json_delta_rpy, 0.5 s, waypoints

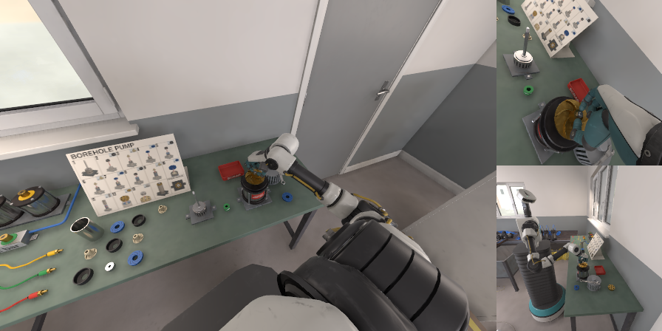R 440 -360 170, 0 0 -100, 96 29 0, 8, tips 18 31 106, 18 65 108, 6 44 67, -10 40 59, -22 40 53. Base. Head -35 45. Camera 60 -53 716, 57 -40 -71, -57 -82 0

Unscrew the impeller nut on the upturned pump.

{"arm": {"position": {"x": -1.6, "y": 0.1, "z": 0.2}, "rotation": {"roll": 0.1, "pitch": 0.0, "yaw": -56.7}, "grip": 0.08, "thumb": {"thumb_x": 0.0, "thumb_y": 1.5, "thumb_z": 0.0}, "index": {"index_x": 0.5, "index_y": -2.5, "index_z": 0.0}, "middle": {"middle_x": 0.0, "middle_y": -0.2, "middle_z": 6.7}, "ring": {"ring_x": 0.1, "ring_y": -0.1, "ring_z": 5.5}, "little": {"little_x": 0.6, "little_y": -0.5, "little_z": 4.6}}, "base": {"forward": 0.0, "left": 0.1, "turn_left": 0.0}}
